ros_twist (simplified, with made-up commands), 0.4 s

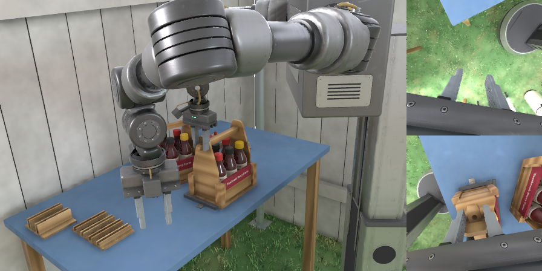R 406 -159 222, 1 0 -100, 81 -59 0, 33. L 449 360 281, -1 0 -100, -95 -30 0, 42. Base. Camera 264 1042 741, 10 -92 -37, -99 -9 -5

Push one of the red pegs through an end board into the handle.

right_twist: {linear: {x: 0.000, y: 0.000, z: 0.022}, angular: {x: 0.00, y: 0.00, z: 0.00}}
right_gripper: {position: 0.036}
left_twist: {linear: {x: 0.000, y: 0.000, z: 0.000}, angular: {x: 0.00, y: 0.00, z: 0.00}}
left_gripper: {position: 0.042}
cmd_vel: {linear: {x: 0.000, y: 0.000}, angular: {z: 0.000}}
